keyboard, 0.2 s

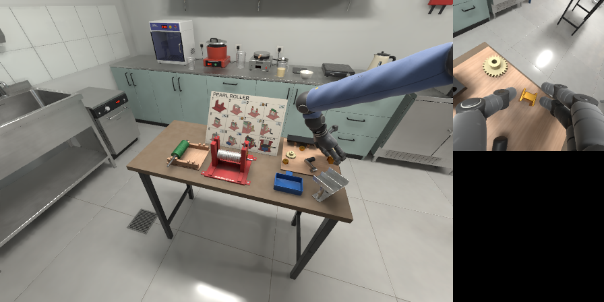R 532 602 687, 59 81 2, 30 -20 -93, 45, tips 0 -34 176, 15 34 178, -15 33 178. Base. Head 2 39. Camera 649, 0 63 77, 100 0 0

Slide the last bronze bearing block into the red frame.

> f3 x1
